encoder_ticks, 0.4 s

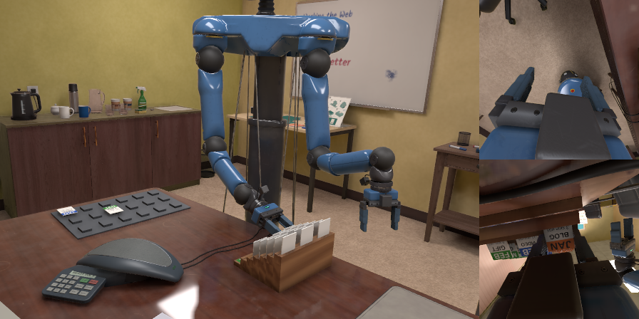R joints -40 6 72 69 -17 106, 481 206 62, 52 80 -31, -84 54 0, 53. L joints 42 6 104 0 -104 -20, 384 490 88, 8 7 -99, 38 -93 -4, 94. Torso joints 678. Base. Camera 1621 357 598, -93 -26 -25, -28 96 3
1589,2114,2864,2837,1853,3255,53,2526,2117,3232,2046,863,1821,94,678,0,0,2048

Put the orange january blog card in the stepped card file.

1589,2115,2863,2838,1853,3254,68,2526,2117,3231,2046,863,1821,94,678,0,0,2048
